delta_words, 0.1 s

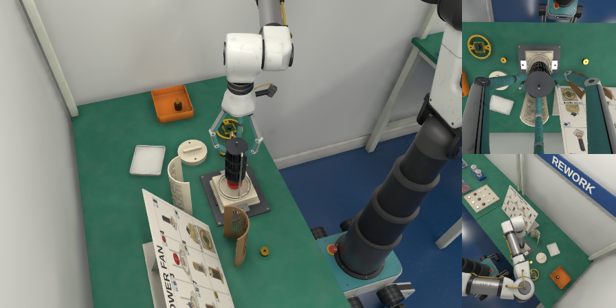R 36 749 635, 0 100 0, -18 0 -98, 54, tips 0 -33 199, 29 17 199, -29 17 199. Base. Camera 979, 2 78 63, 100 -3 0

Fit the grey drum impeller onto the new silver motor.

R down 6 close 15t500516496i480487494m521489494 B500500500
